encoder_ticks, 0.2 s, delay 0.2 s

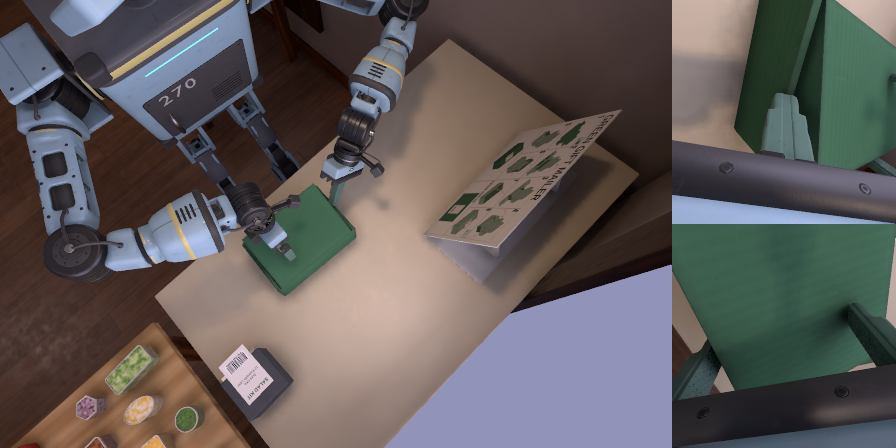R joints 102 26 -102 104 76 -76 -11, 445 -83 105, 8 0 -100, 100 5 8, 110. L joints 81 48 -88 113 68 -43 73, 448 96 91, 22 -57 -79, 6 -80 60, 0. Torso joints 469. Base. Camera 805 -74 1049, -30 13 -95, 62 78 -9
3207,2342,882,3235,2912,1182,1918,110,2965,2597,1051,3333,2822,1562,2880,0,469,0,0,2048

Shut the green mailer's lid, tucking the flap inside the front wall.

3192,2325,892,3168,3000,1161,1849,110,2961,2590,1045,3325,2812,1556,2885,0,469,0,0,2048
